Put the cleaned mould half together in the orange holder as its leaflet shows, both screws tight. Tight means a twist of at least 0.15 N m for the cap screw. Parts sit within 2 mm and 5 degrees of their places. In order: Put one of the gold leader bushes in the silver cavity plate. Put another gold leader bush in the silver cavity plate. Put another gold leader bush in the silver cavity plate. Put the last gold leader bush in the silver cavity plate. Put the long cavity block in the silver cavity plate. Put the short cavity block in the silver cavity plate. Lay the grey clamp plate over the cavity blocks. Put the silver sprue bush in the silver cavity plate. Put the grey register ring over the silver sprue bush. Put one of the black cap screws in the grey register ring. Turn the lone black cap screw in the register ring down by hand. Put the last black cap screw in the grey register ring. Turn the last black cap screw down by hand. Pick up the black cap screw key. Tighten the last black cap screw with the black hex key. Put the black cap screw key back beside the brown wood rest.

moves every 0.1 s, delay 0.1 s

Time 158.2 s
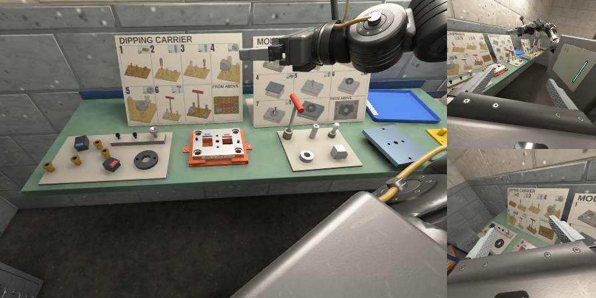C547 R522549369428529563568507573110e633524310 L415559269587507549549504413110e363599188 E466546

hold
R500498500 L500498500
R500495500e500495500 L500495500e500495500
R500490500e500490500 L500490500e500490500
R500485500e500485501 L500485500e500484499
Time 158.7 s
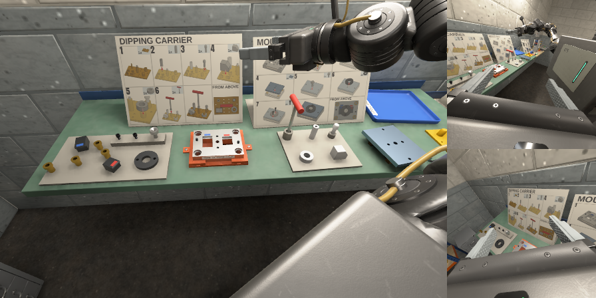C547 R522549369428529563568507573110e633524310 L415559269587507549549504413110e363600188 E466546

R500480500e500480500 L500480500e500480500
R500475500e500476499 L500476500e499477501
R500474499e500475498 L500474499e499477502
R500475500e500476498 L500475499e499477502
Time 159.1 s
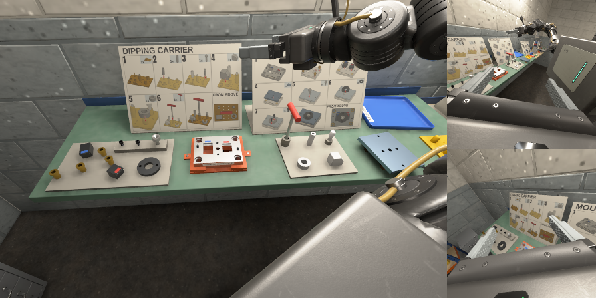C547 R522548369428529563568507573110e632524310 L415558269587507549549504413110e362600188 E466546

R500480500e500480500 L500479500e500480500
R500481500e500481500 L500481500e500480500
R500481500e500481500 L500481500e500480499
R500479500e500479500 L500479500e500480500
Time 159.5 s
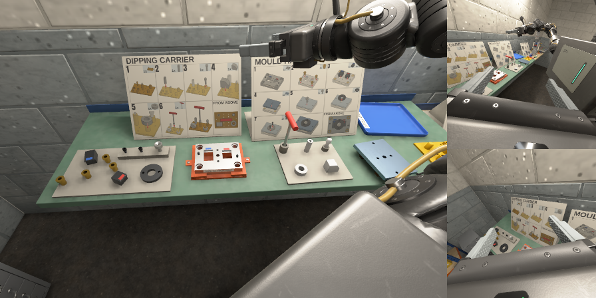C547 R522547369428529563568507573110e632523309 L415557269587507549549504413110e362599189 E466546

R500480500e500480500 L500480500e501480500
R500479500e500480500 L500479500e500480500
R500480500e500480500 L500480500e500480500
R500481500e500481500 L500481500e500480500
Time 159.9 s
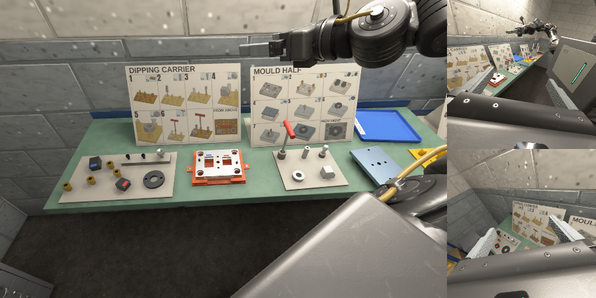C547 R522547369428529563568507573110e632523310 L415557269587507549549504413110e362599189 E466546

R500481500e500481500 L500481500e501481500
R500480499e500480500 L500480500e500480500
R500480500e500480500 L500480500e500480499
R500480500e500481500 L500480500e500480500
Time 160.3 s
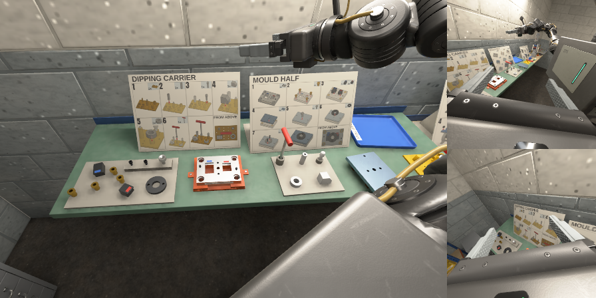C547 R522548369428529563568507573110e632523309 L415557269587507549549504413110e362599189 E466546

R500480500e500481500 L500480500e500481500
R500481500e500481500 L500482500e501481500
R500481500e500481501 L500482500e501481499
R500479500e500480500 L500479500e500479500
